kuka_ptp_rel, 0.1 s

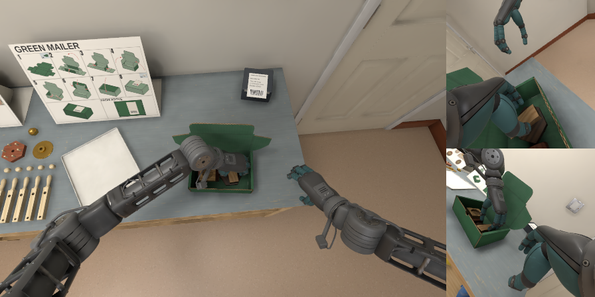R joints -15 79 -35 137 -9 -35 69, 348 -229 945, 21 8 -97, 88 41 22, 60, tips 15 10 124, 21 84 126, 4 84 125, -12 85 122. L joints 28 23 -59 95 54 -60 -33, 413 -35 876, 0 0 -100, -12 99 0, 40, tips 15 -19 124, 21 -75 125, 4 -74 125, -12 -75 121. Torso joints 638. Base. Head 0 69. Camera 216 0 1616, 36 0 -93, 0 -100 0

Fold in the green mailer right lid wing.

L: PTP_REL {A1 0.66, A2 0.52, A3 0.48, A4 3.05, A5 -0.07, A6 -2.19, A7 2.26}
L: GRIP(40.1)
